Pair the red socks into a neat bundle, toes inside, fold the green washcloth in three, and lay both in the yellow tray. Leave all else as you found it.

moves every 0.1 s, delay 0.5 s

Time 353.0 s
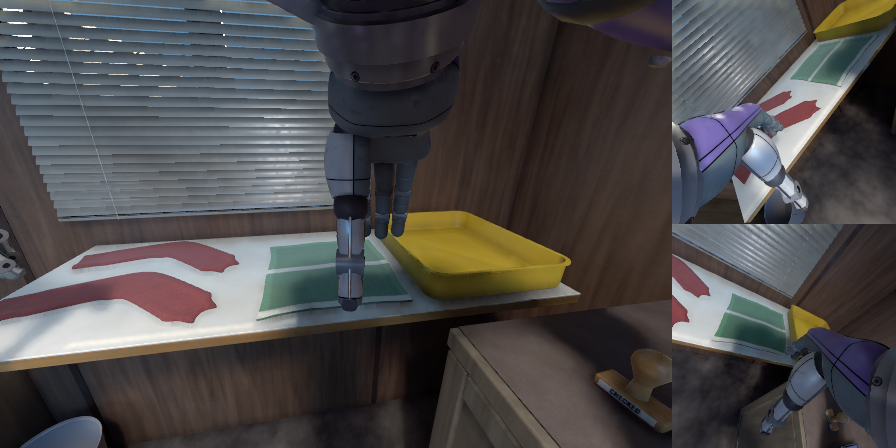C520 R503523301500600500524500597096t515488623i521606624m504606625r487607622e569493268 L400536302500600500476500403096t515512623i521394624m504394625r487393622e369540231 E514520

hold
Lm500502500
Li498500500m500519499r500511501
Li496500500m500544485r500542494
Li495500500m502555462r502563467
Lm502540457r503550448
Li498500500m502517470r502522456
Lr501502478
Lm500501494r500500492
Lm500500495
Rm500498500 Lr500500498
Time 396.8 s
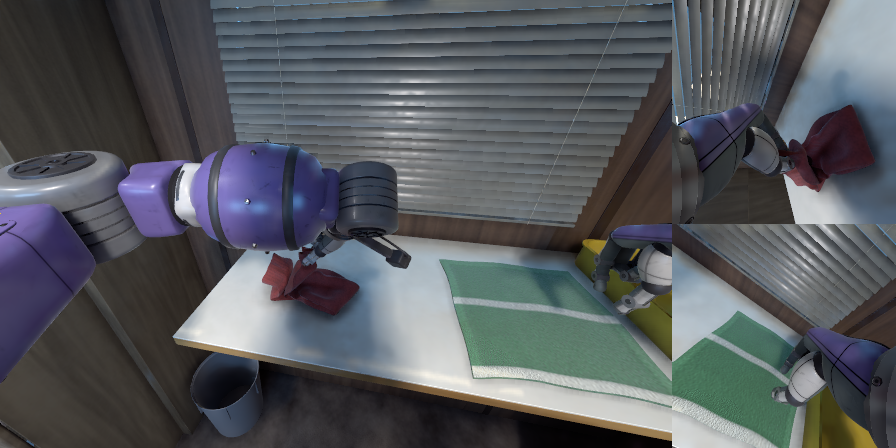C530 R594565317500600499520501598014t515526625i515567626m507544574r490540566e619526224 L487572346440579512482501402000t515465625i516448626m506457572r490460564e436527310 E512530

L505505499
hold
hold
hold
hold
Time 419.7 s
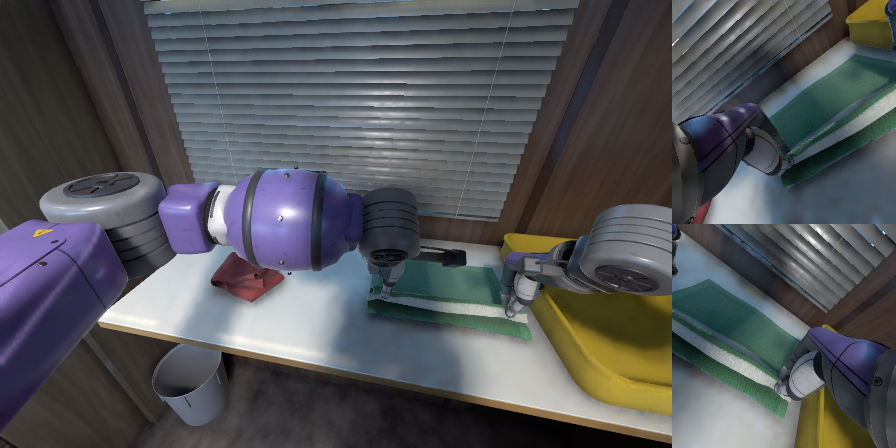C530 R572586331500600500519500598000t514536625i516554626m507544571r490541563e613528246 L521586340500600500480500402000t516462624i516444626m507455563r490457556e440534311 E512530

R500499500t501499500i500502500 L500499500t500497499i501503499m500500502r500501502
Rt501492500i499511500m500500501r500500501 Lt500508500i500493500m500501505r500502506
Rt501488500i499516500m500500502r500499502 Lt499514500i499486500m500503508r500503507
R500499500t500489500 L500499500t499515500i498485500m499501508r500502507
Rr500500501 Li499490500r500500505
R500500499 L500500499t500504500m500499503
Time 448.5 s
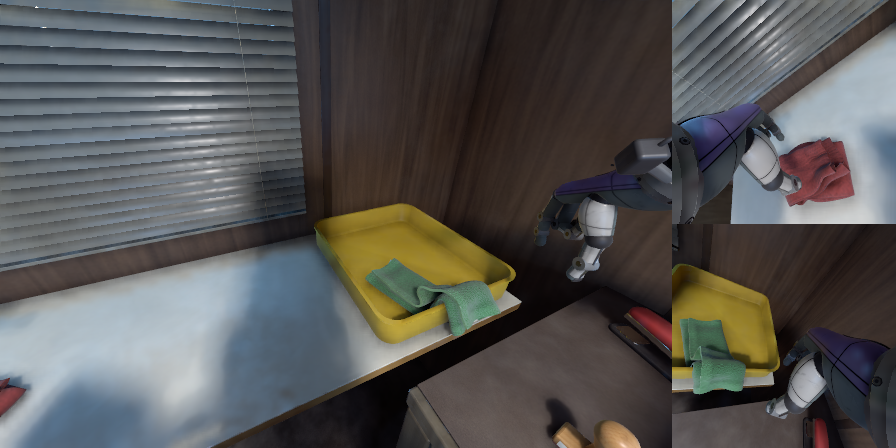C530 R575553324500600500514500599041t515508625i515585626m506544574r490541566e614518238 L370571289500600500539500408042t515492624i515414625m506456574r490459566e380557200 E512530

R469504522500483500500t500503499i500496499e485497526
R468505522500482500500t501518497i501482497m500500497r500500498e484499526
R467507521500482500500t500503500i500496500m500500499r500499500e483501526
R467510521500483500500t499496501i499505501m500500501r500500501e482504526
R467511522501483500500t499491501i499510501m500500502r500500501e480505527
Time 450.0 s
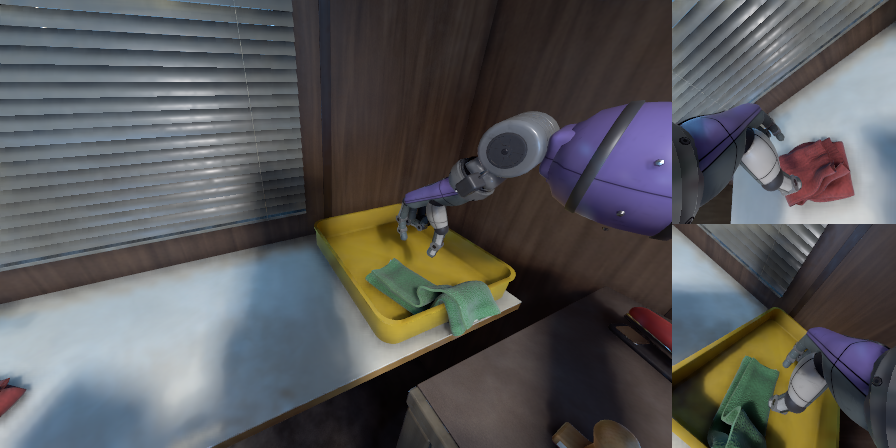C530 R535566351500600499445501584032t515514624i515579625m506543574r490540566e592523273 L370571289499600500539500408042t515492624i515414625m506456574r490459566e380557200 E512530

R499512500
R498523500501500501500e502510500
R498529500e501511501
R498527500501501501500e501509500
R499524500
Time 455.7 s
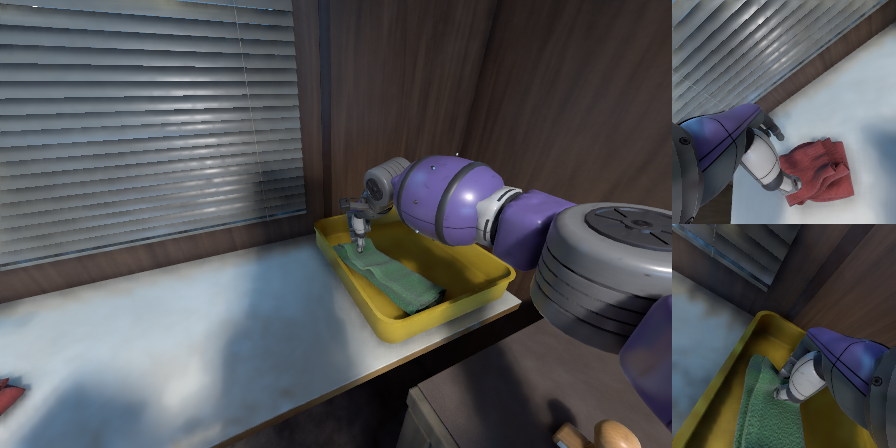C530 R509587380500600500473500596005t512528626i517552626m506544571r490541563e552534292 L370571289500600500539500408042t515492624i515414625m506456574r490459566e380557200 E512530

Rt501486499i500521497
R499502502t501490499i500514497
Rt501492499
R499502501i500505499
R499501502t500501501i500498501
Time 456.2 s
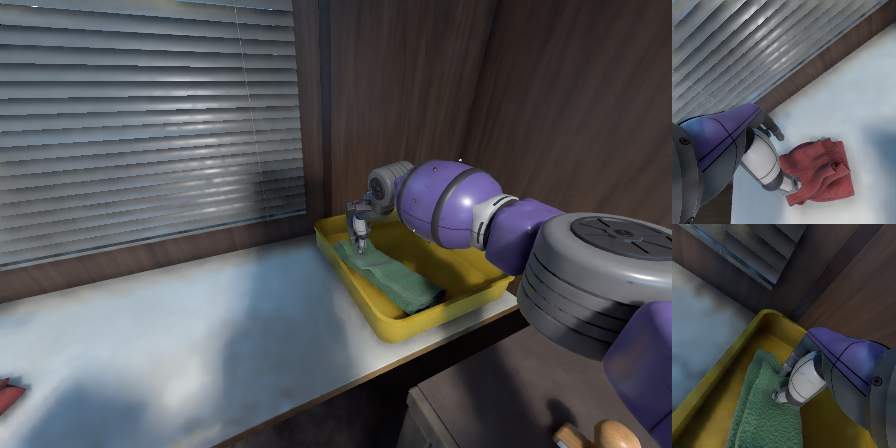C530 R510589382500600500465500594018t514522625i515566627m506544573r490540565e550537292 L370571289500600500539500408042t515492624i515414625m506456574r490459566e380557200 E512530

Rt500515500i501484501m500500498r500500499
R499501502t501529497i502471499m500500497r500500497
R499501502t503539491i504463492m500500497
R499501502t503529492i503473493m500500497r500500497
R499500502t501512497i501490497m500500497r500500497
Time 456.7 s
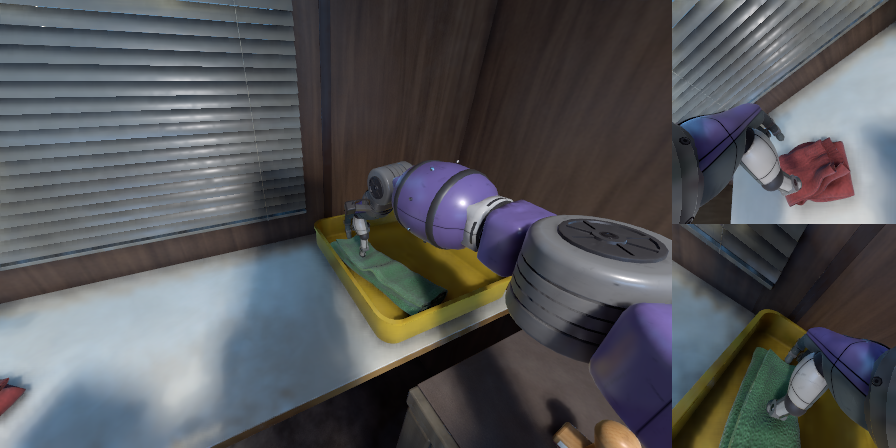C530 R509589383500600500465500594044t515508623i515589623m506543574r490541566e548537292 L370571289500600500539500408042t515492624i515414625m506456574r490459566e380557200 E512530

R499500502t499504500i499497500m500500497
R500499502t499501501i499499501m500500497r500500497
R500493502t500499501i499500501m500500497
R500484501t500499501m500500497r500501497
R500477499i500499501m500501498r500501499
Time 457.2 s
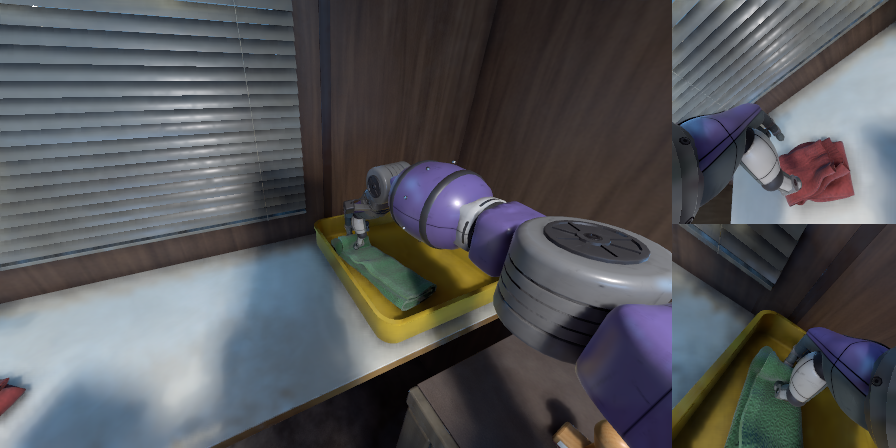C530 R509589384500600500465500594001t517536621i518560622m506544571r490541563e545538292 L370571289500600500539500408042t515492624i515414625m506456574r490459566e380557200 E512530

R501473497t500500501i500500501m500501500r500501500
R502471495m500500502r500500502
R503472494m500499504r500500503e514481497
R503473493r500499503
R503477493i499499500m500500503r500499503
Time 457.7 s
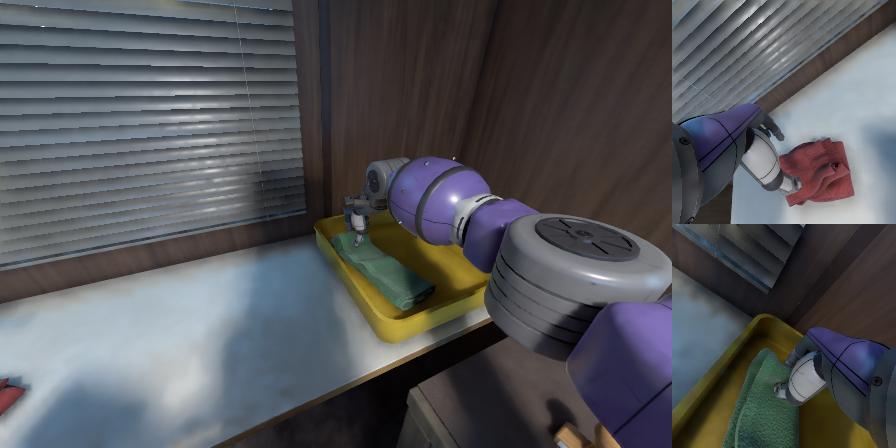C530 R509586384500600500465500594006t515533623i516563624m506544566r490541558e543536292 L370571289500600500539500408042t515492624i515414625m506456574r490459566e380557200 E512530

R502486495t500501500m500500503
Rr500500502
Rm500500502
hold
Rr500500501
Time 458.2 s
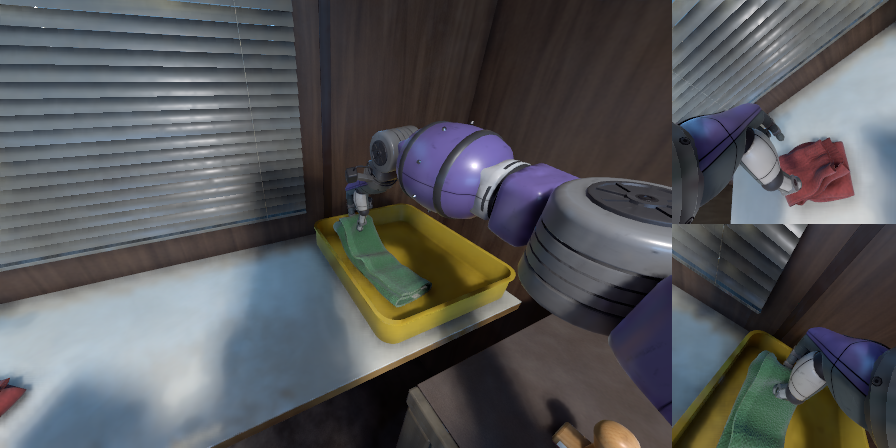C530 R510573382500600500465500594007t515532624i516564625m506543568r490541561e549528292 L370571289500600500539500408042t515492624i515414625m506456574r490459566e380557200 E512530

R500501500m500500501
R500510501
R500520502
R500526502
R499527502r500500501
R499525502
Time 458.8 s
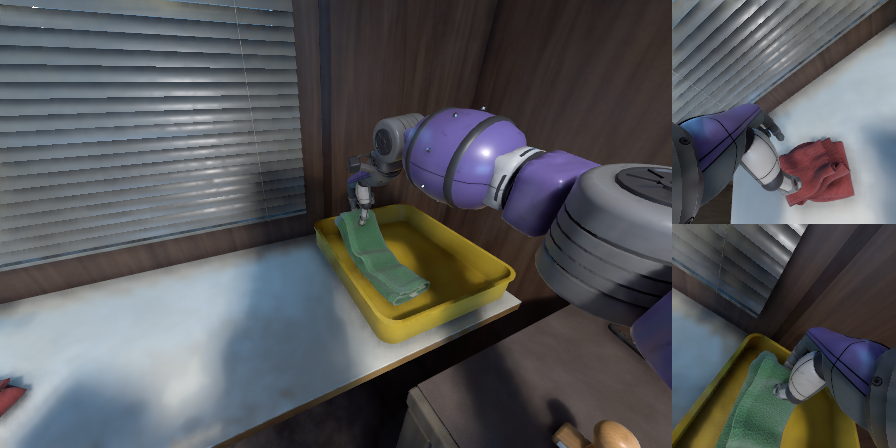C530 R510569381500600500465500594007t515531624i515564626m507543572r490541564e551526291 L370571289500600500539500408042t515492624i515414625m506456574r490459566e380557200 E512530

R499525502
R500522502
R500518502
R500510502
R499503501
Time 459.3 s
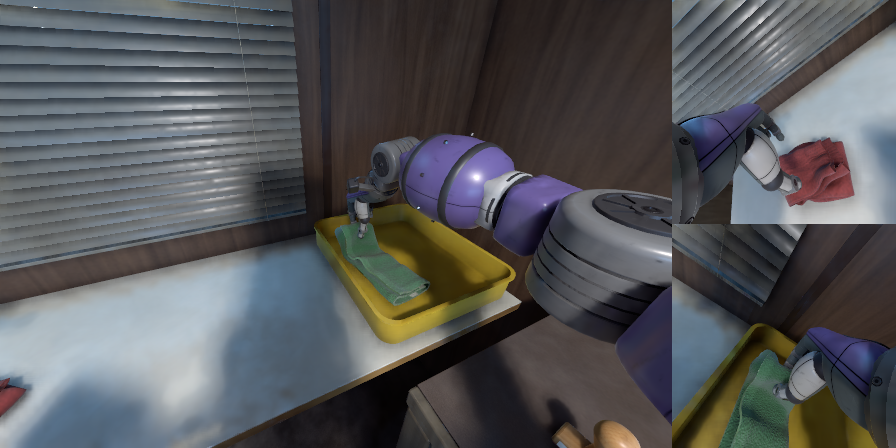C530 R510580382500600500465500594007t515532624i515564626m507543572r490541565e551531292 L370571289500600500539500408042t515492624i515414625m506456574r490459566e380557200 E512530

R500501500
hold
hold
hold
R500500500
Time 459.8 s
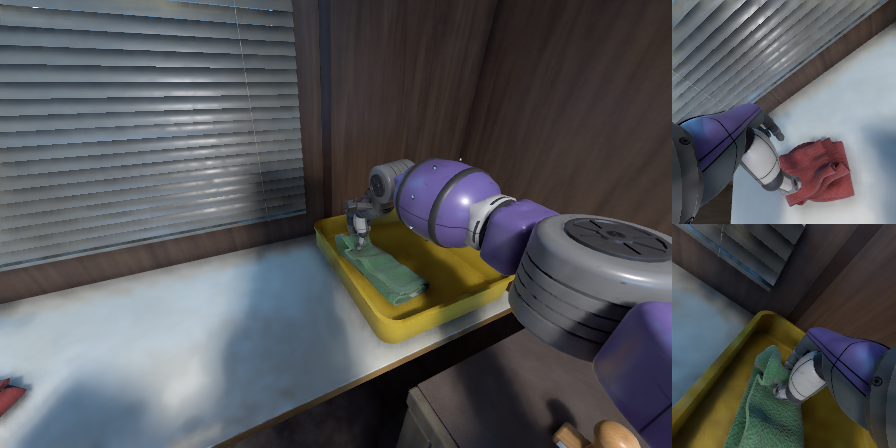C530 R510588383500600500465500594007t515531624i515564626m507543572r490541565e549537292 L370571289500600500539500408042t515492624i515414625m506456574r490459566e380557200 E512530

Rt500492501i500507501m500500501
R500499500t500477501i500521501r500500501
R500499500t500468500i500530500m500500502
Rt500471499i500524499
Rt500478497
Rt500486497
Rt500491498
hold
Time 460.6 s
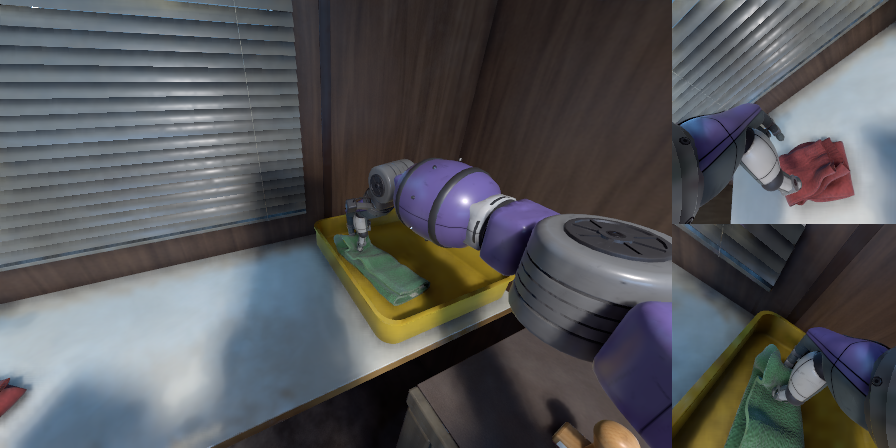C530 R510588383500600500465500594019t515524625i515573627m507543573r490541565e549537292 L370571289500600500539500408042t515492624i515414625m506456574r490459566e380557200 E512530

Rt501499500
Rt500505501
R500496500t500507502
R500488500t500507502
R500480500
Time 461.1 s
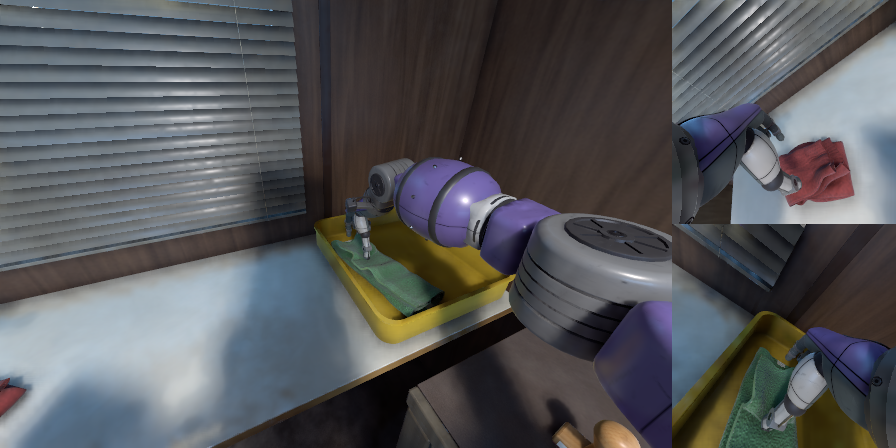C530 R510588383500600500465500594065t515490623i515597626m507543574r490541566e549537292 L370571289500600500539500408042t515492624i515414625m506456574r490459566e380557200 E512530

R500475499t500502500e500484501
R501474497e504481499
R503473495e508482499
R503475494
R503478493
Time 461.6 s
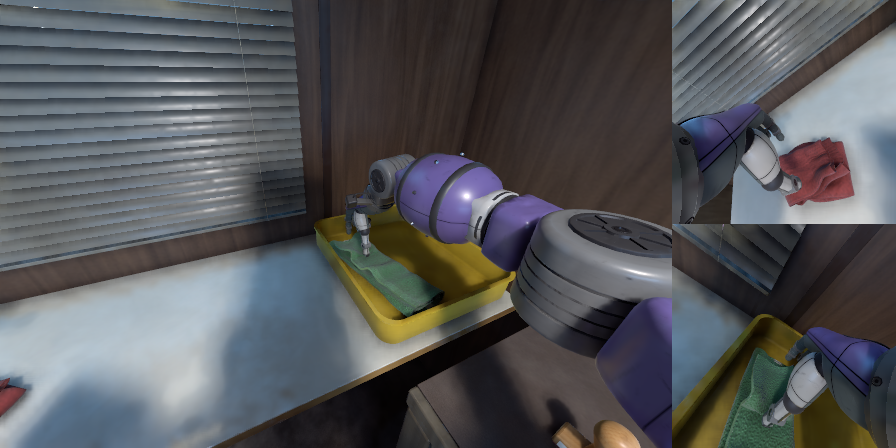C530 R510584382500600500465500594059t515496625i515597626m507543574r490541566e549536292 L370571289500600500539500408042t515492624i515414625m506456574r490459566e380557200 E512530

R502481494
R502490497
hold
R500501500
hold
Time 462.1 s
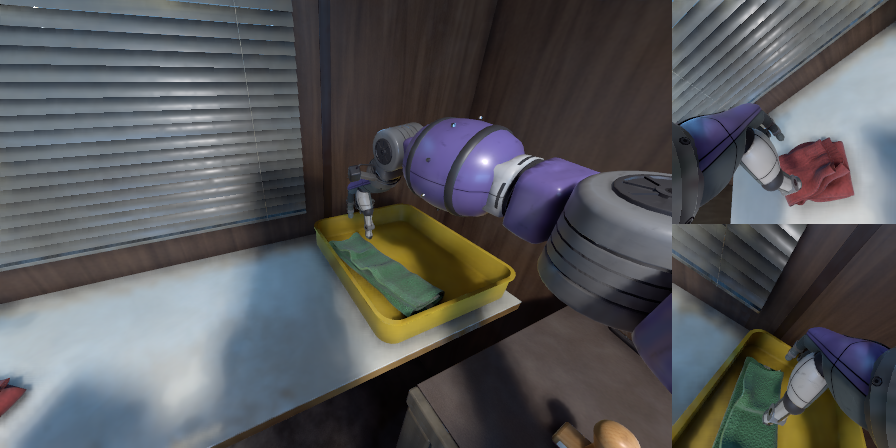C530 R511571380500600500465500594058t515497624i515597626m507543574r490541566e552527291 L370571289500600500539500408042t515492624i515414625m506456574r490459566e380557200 E512530

L500504500
L500513500
L499522499
L499525499501500500500
L499524499e507502489
L499522500e505497489
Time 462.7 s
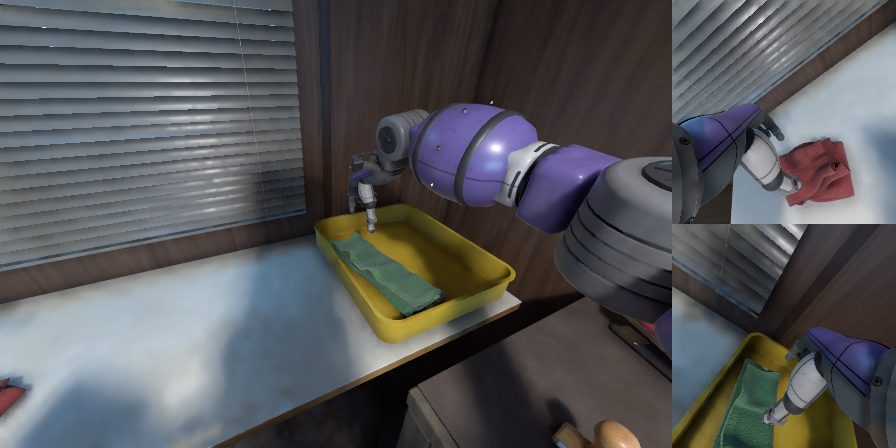C530 R511568379500600500465500594058t515497624i515597626m507543574r490541566e554525291 L370571289500600500539500408042t515492624i515414625m506456574r490459566e380557200 E512530

L499521500
L500518500
L500516500
L500513500
L500510500e501497496
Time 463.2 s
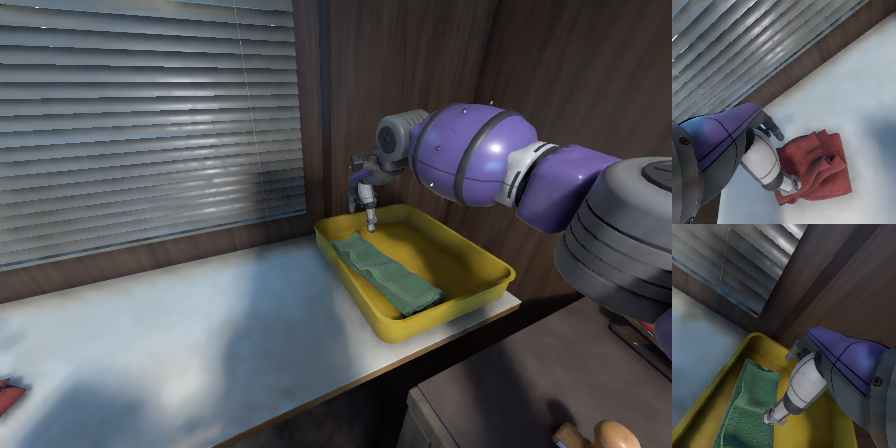C530 R511568379500600500465500594058t515497624i515597626m507543574r490541566e554525291 L369581289500600501539501408042t515492624i515414625m506456574r490459566e383559196 E512530

hold
L500504499
hold
Lt501500501
hold
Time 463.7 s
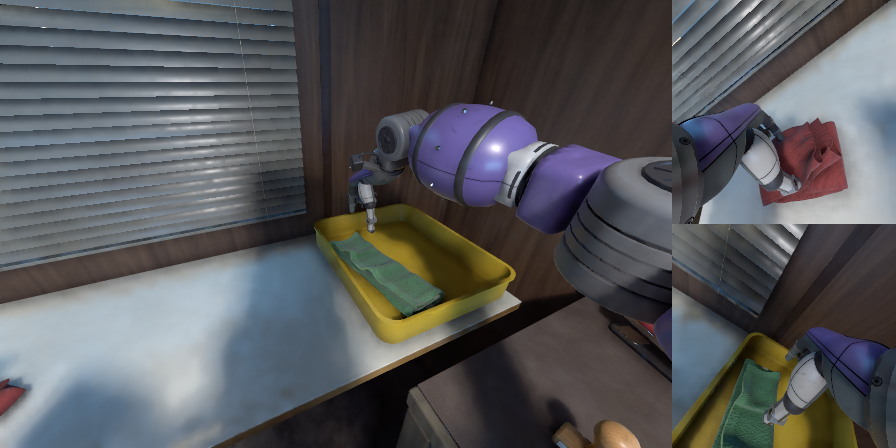C530 R511568379500600500465500594058t515497624i515597626m507543574r490541566e554525291 L369590289500600501539501408042t515492624i515414625m506456574r490459566e385559193 E512530

hold
L500504500
R504497497500501500500 Lt501497500i500506500
R511491491500502500500 L500503500
R518486486500504499500 Li500506500
R521483482500505500500 Lt501496500i500505500
R523483480499505500500 Lt501496500i500505500
R528482477499506500500e535483483 Lt501495500i500505500
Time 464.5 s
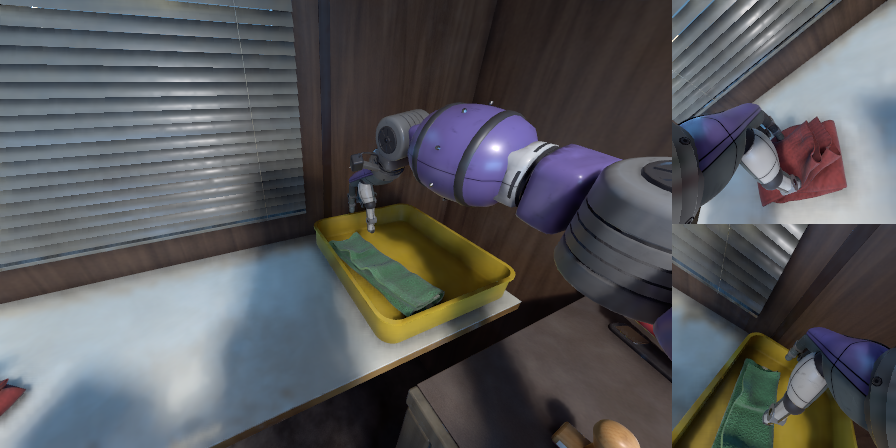C530 R511568379500600500465500594058t515497624i515597626m507543574r490541566e554525291 L369590289500600501539501408041t514491625i515414625m506456574r490459566e384558193 E512530

R530484475500506500500e536482480 Li500504500
R533486473500507500500e538488477 Lt501495500i500504500
R534490471499507500500e537491475 Lt501495500i500504500
R535494471499507500500 Lt501495500i500504500
R535496472499508500500 Lt501494500i500504500
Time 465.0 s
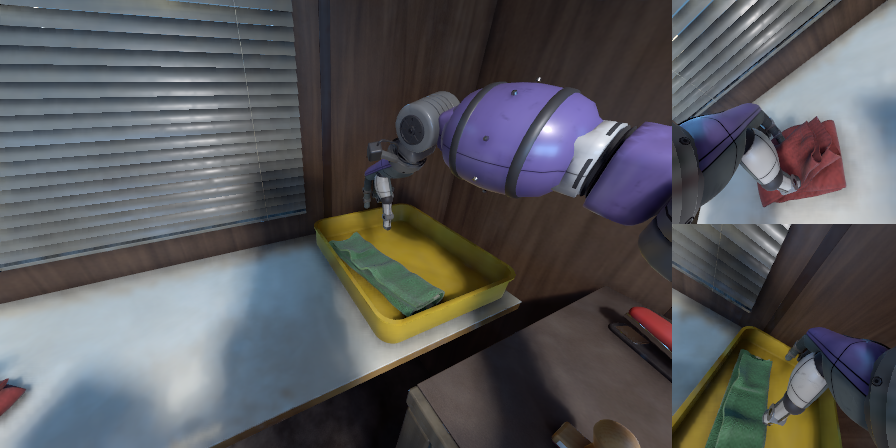C530 R519562373500600501470499596058t515497624i515597626m507543574r490541566e568519286 L369590289500600500539500408037t514491624i515422625m506456574r490459566e384558193 E512530

R535498472499508500500 Li500504500
R532498473499507500500 Li500504500
R532498474499507500500 Lt500495500i499505500
R530499475499506500500e522499473
R530499475500506500500e521499472 Lt500495501i500505500
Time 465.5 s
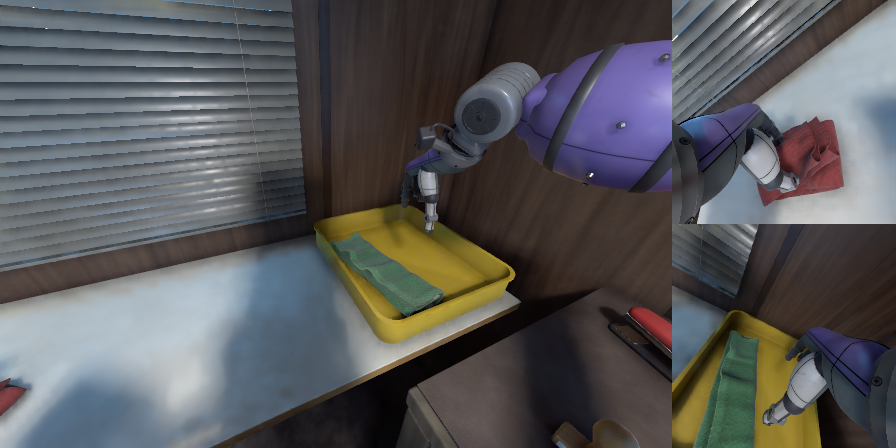C530 R537555358500600501483499599058t515497624i515597626m507543574r490541566e587513274 L369591289500600501539501408030t514488624i515428625m506456574r490459566e384558193 E512530

R528498476500506499500 Li501506500
R528498477499506499500 Lt501495500i501506500
R526499479499506500500 Lt501494500i501506500
R524499480499506500500 Lt501498500i501506500
R524498481500505500500 Lt501489499i501510497r500500499
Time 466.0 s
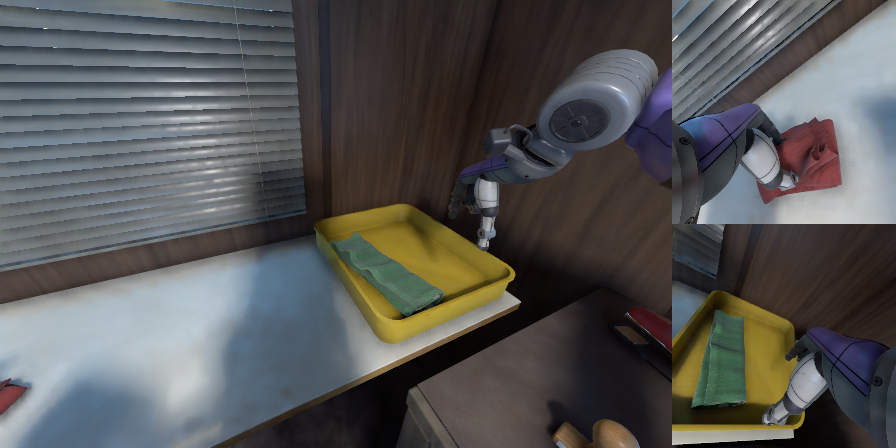C530 R554554343500600500496500600058t515497624i515597626m507543574r490541566e601513260 L369590289500600501539501408025t514484624i515434626m506456574r490459566e384558193 E512530

R523498482500505500500 Lt503471493i505526488m500500497r500500497
R517499486 L500498500t505457484i508536478
R508500493499502500500 L500490500t505458481i508534477m500500497r500500497
L500482501m500500497r500500497
L500475501500501500500t505459481i508533478m500500497e495494504
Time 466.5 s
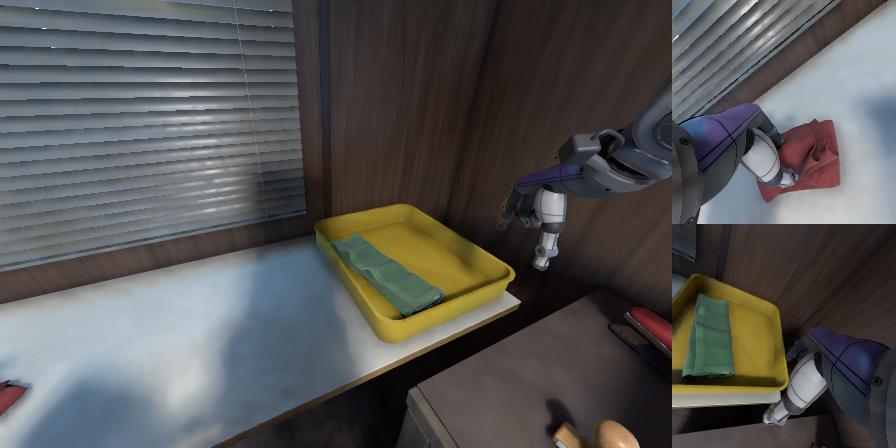C530 R568553332500600500507500600058t515497624i515597626m507543574r490541566e610516246 L369590289500600501539501408019t515482625i516440626m506456574r490459566e384558193 E512530

Re499496499 L503471502t505458480i508535477m500500497r500500497e493492509
L507468503499502500500m500500497e491491511
L513468506499503500500t505457480i508538476m500500497r500499497e489489515
L518470509500503500500t506456479i509539475m500500497r500499497e489489517
L523472510500504500500m500500497e489490518
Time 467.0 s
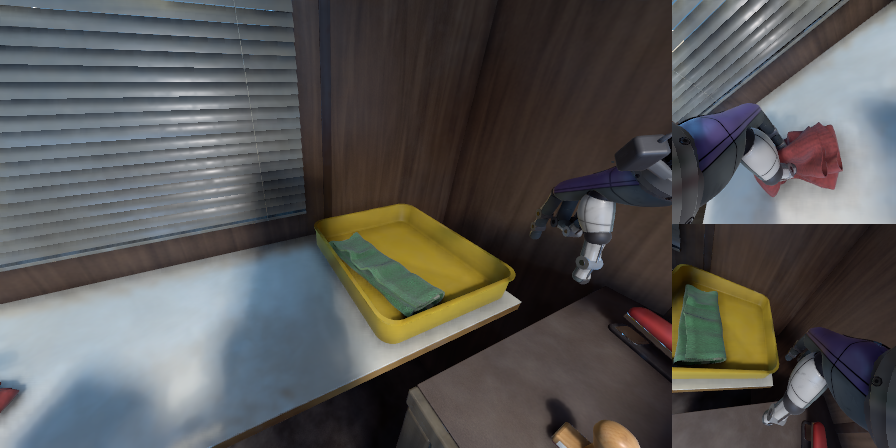C530 R575552326500600500513500599058t515497624i515597626m507543574r490541566e614518239 L369587289500600501539501408006t515474624i517450623m506456570r490459562e384556193 E512530

L525473511500505500500t505461483i508537477m500499498r500499498e489488519
L526474512499505499500t504467488i507532483m500499498e488489525
Re500500500 L527474513499505499500t502472491i505526487r500499499
L521480510500504500500t502475493i504520490
L511491504t501478495i503516493
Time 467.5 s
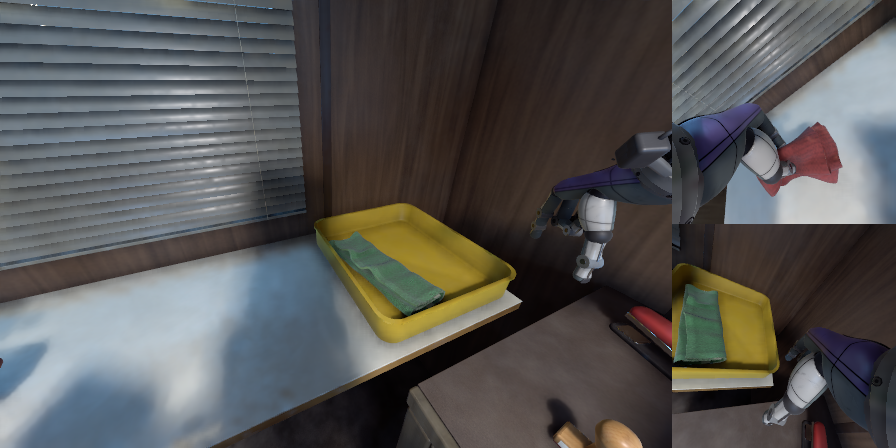C530 R575552325500600499513501599058t515497624i515597626m507543574r490541566e614516239 L374571291500600500536500407005t515472624i517449625m507456565r490459558e379551199 E512530

L502497501t501482496i502513495
Lt501484497i502511496
Lt501487497i502510496m500500501r500500501
Lt500488497i501508497m500500502r500501502
Lt500488498i501507498m500501504r500501503
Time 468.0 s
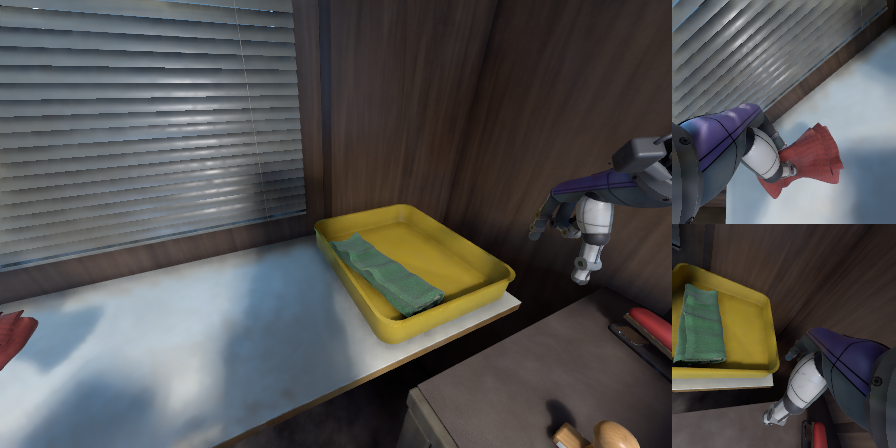C530 R575553326500600499513501599058t515497624i515597626m507543574r490541566e614516239 L387558297500600500528500404007t515475625i517451625m507455562r490457556e374547211 E512530

Li501505499m500501504r500501504
Lt501488498m500501504
Li501505498m500500504r500501503
Lt500489498r500501503
Lt500490498m500500503
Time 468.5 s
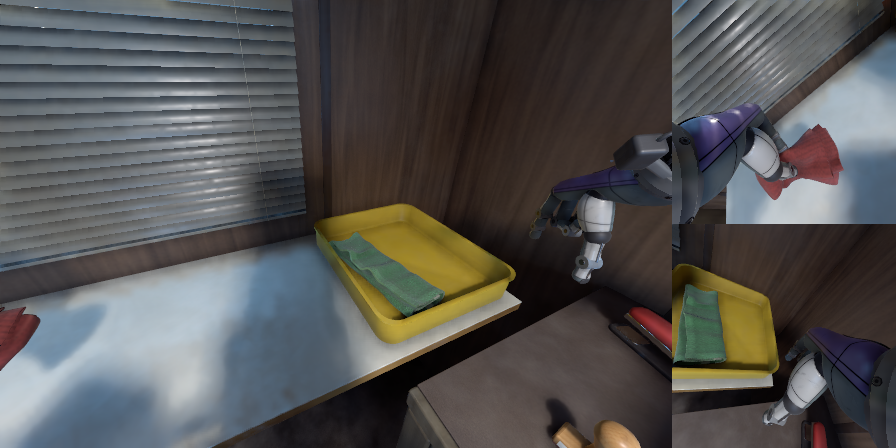C530 R575552326500600500512500599058t515497624i515597626m507543574r490541566e614516239 L387558297500600500528500404008t515476626i517451625m507455563r490457557e373547212 E512530

Lr500500502
hold
Lm500500501
Li500503499r500500501
hold
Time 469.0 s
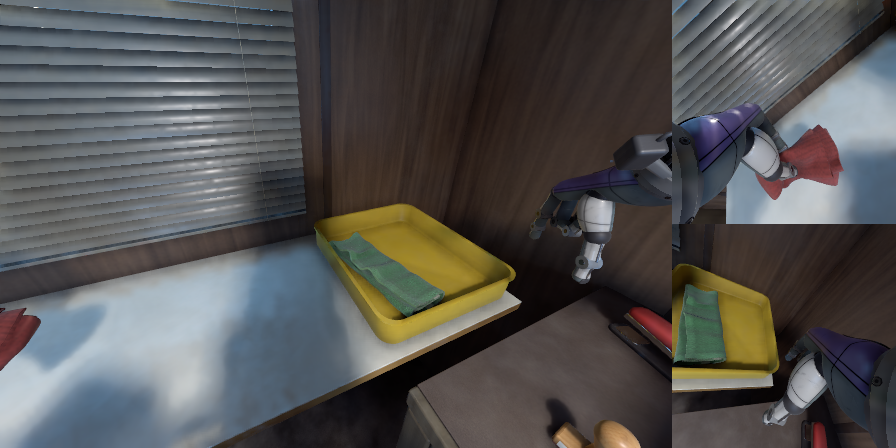C530 R575552326500600500512500599058t515497624i515597626m507543574r490541566e614516239 L387558297500600500528500404008t515476626i517450625m507456570r490459562e373547212 E512530

hold
hold
Lm500500501
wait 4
L517499510500504500500
L534498521500507500500
L544498528500509500500
L545498529500509500500
L546498529500509500500
L547498529500509499500
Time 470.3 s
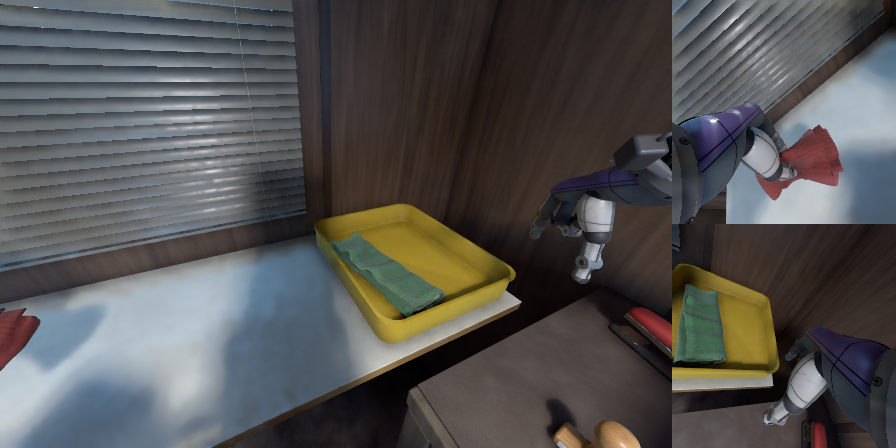C530 R575552326500600500512500599058t515497624i515597626m507543574r490541566e614516239 L388558297500600500527500404008t515477626i517450625m506456573r490459564e373547212 E512530

L549498531500510499500
L550497532500510500500
L550497532500510500500
L552497533501511500500
L554498534501511499500
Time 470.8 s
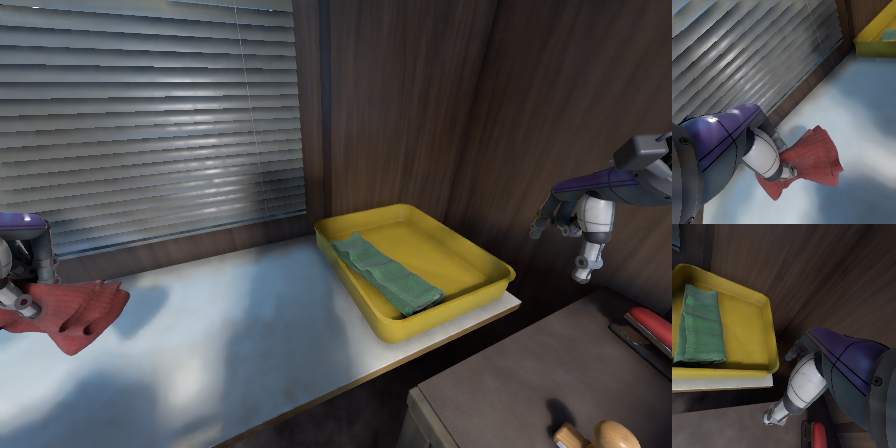C530 R575552326500600500513500599058t515497624i515597626m507543574r490541566e614516239 L410557311499600500512500401008t515476626i517450625m506456573r490459564e370539230 E512530

L555498534500511499500e527488554
L557498534500511500500e532487553
L559497534501512500500e537489551
L562498532501512500500e541492548
L561499529501512500500e543493542
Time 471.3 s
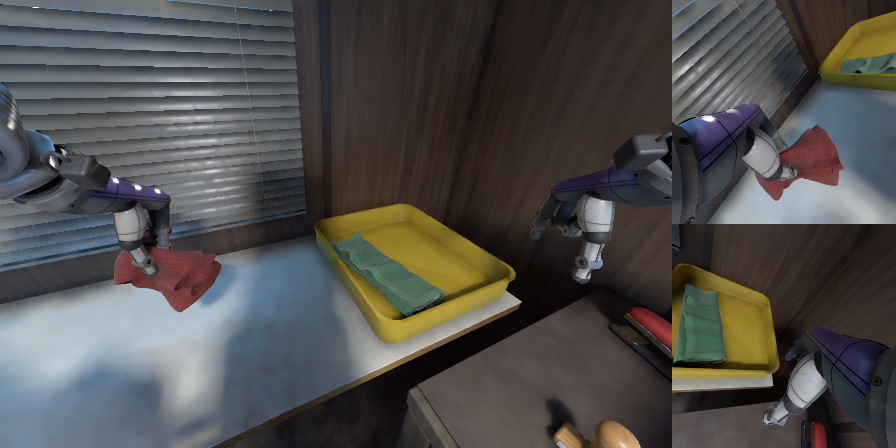C530 R575552326500600500513500599058t515497624i515597626m507543574r490541566e614516239 L436555328500600500493500400008t515476626i517450625m506456573r490459564e374532260 E512530

L564500526501512500500e547493539
L564500523501513499500
L566501520501513499500
L563502518501512499500
L562502517501512499500e553497521
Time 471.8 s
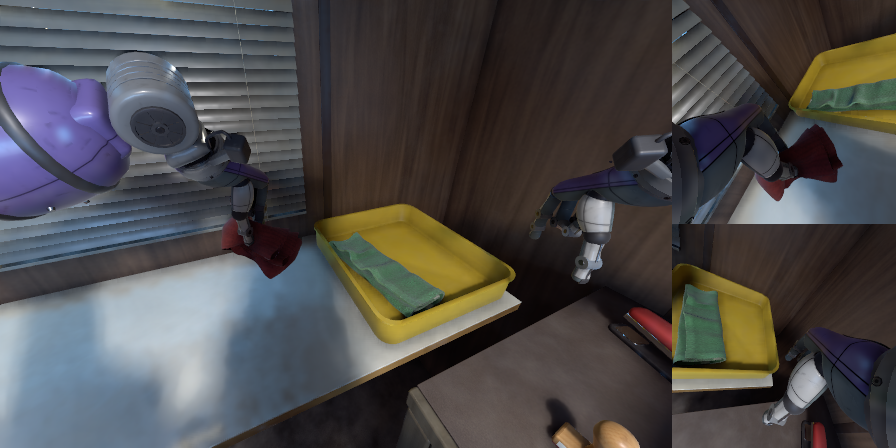C530 R575553326500600500513500599058t515497624i515597626m507543574r490541566e614516239 L463555343500600499475499403008t515476626i517450625m506456573r490459564e392527287 E512530

L560501517501511500500
L559501516501511500500
L558501516500511499500
L556503516500511499500
L553505516501510500500
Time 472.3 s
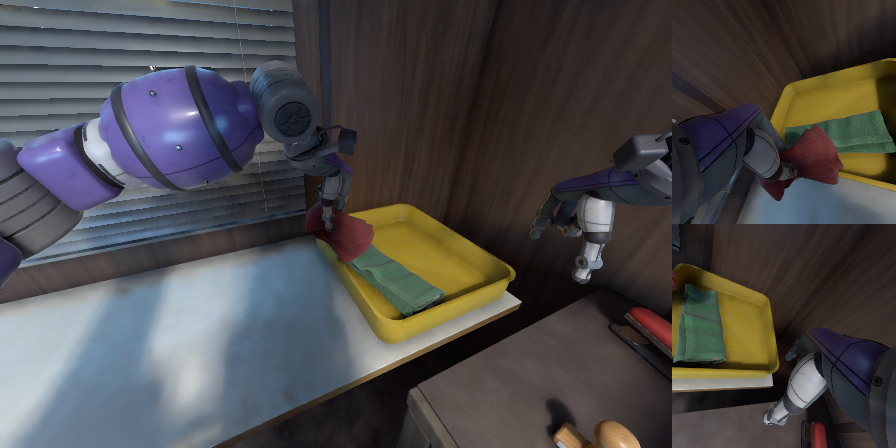C530 R575552326500600500513500599058t515497624i515597626m507543574r490541566e614516239 L500555356500600499453499412008t515476626i517450625m506456573r490459564e418525305 E512530

L551510515501510499500e556502496
L545517514501509499500
L534527512501507499500
L523535510501505500500
L513538508
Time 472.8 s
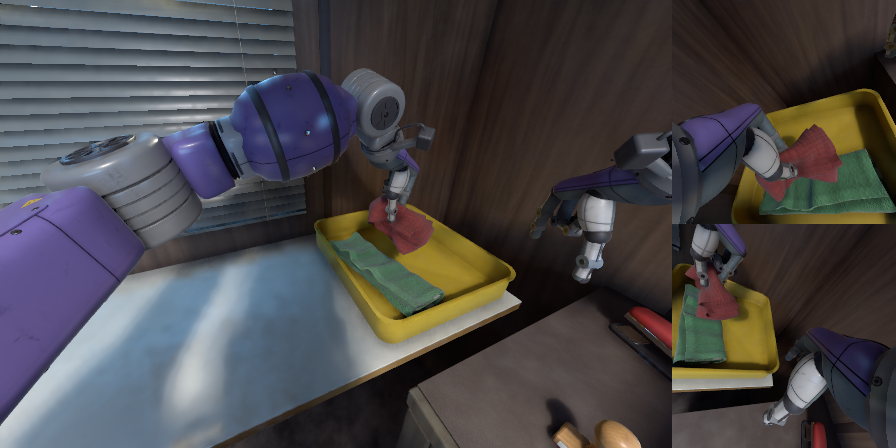C530 R575552326500600500513500599058t515497624i515597626m507543574r490541566e614516239 L530556363500600499437499423008t515476626i517450625m506456573r490459564e447524311 E512530

L508536505501501500500
L505533503
L503529502
L501526501
L500523500500501500500
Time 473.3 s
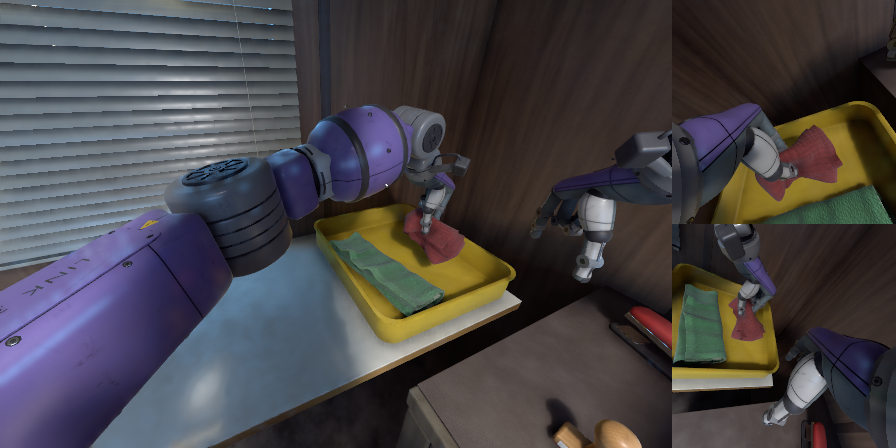C530 R575552326500600500513500599058t515497624i515597626m507543574r490541566e614516239 L549569369500600499427499431008t515476626i517450625m506456573r490459564e472529308 E512530

L499519500
L500516500
L500510500
hold
hold
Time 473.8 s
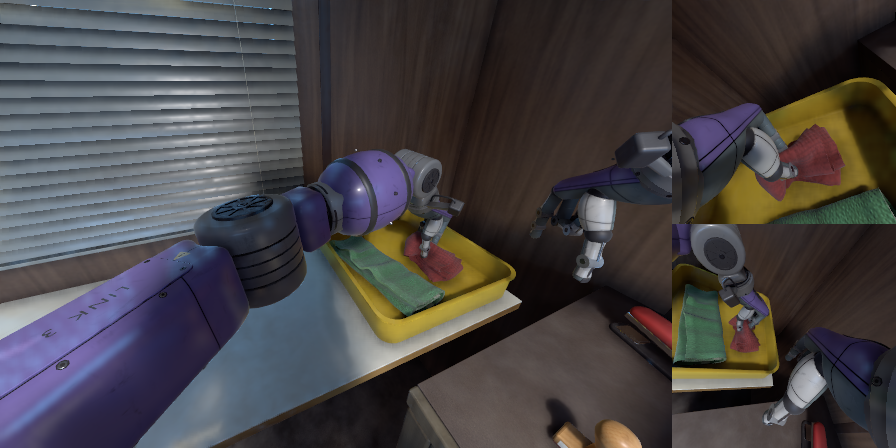C530 R575552326500600500512500599058t515497624i515597626m507543574r490541566e614516239 L551584370500600500427500432008t515476626i517450625m506456573r490459564e476538307 E512530

hold
hold
hold
hold
hold
hold
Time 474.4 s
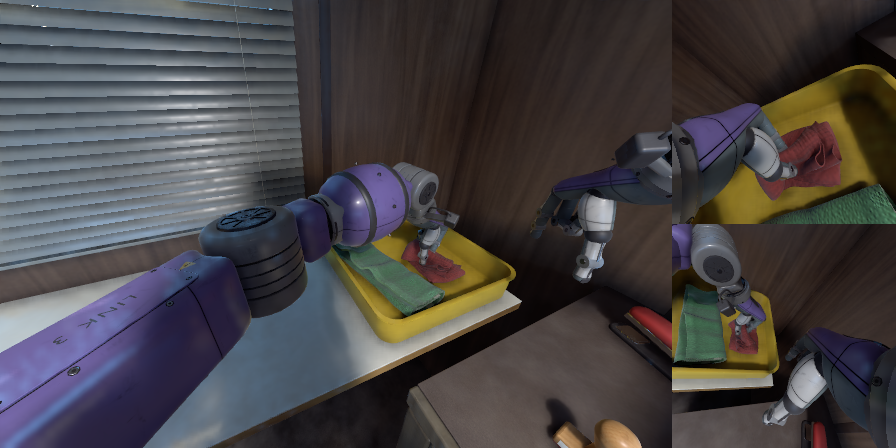C530 R575552326500600500512500599058t515497624i515597626m507543574r490541566e614516239 L551589370500600500426500432008t515475626i517449625m506456573r490459564e476541307 E512530

Lt499493499i500501500
L499503500t499506500i498483503r500500501
Lt500523500i498463502m500500501
L499503501t500529499i499457499r500500501
Lt501528497i501462495
Lt500514498i501471493
Lt500503499i501480492
hold
Li499503500
Li499509503
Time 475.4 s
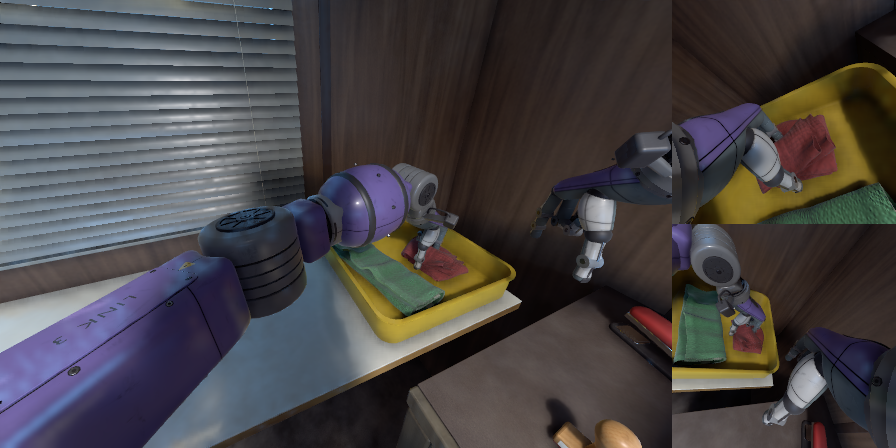C530 R575552326500600500512500599058t515497624i515597626m507543574r490541566e614516239 L551589370500600500426500432048t515499626i515414628m506456574r490459565e476541306 E512530

Li499510504
hold
hold
hold
hold
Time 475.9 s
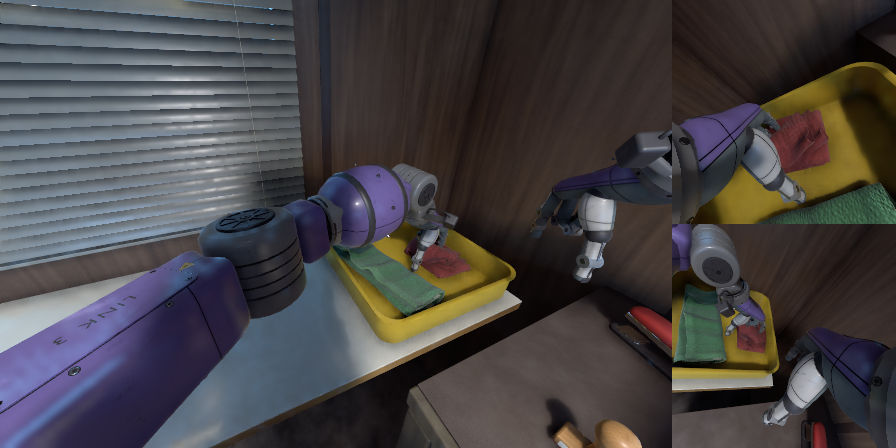C530 R575552326500600500512500599058t515497624i515597626m507543574r490541566e614516239 L551590370500600500427500432065t515505624i515394622m506456574r490459566e476541306 E512530

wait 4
L500490500
L500480500
L500471500e499481500
L500470499
L497466498500498500500
L494467494500497500500
L488467489500495500500
